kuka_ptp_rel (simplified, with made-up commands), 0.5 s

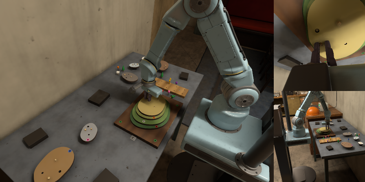R joints -25 32 -15 130 17 24 88, 431 87 872, -1 0 -100, -97 23 1, 14. Torso joints 521. Base. Camera 165 674 1445, 37 -67 -64, -85 -52 5

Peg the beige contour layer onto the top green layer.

PTP_REL {A1 -1.14, A2 -1.42, A3 -1.47, A4 -0.58, A5 -1.64, A6 2.50, A7 0.24}
GRIP(14.1)
